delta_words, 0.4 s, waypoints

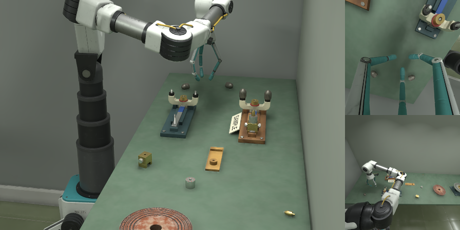R 122 697 1985, -1 100 0, -94 -1 33, 42, tips 0 -27 199, 24 14 199, -24 13 199. Base. Camera 795, 0 40 92, 100 1 0

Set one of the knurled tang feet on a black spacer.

R right 124 down 43 away 123 cw 32 open 1t500500500i500501500m500500500
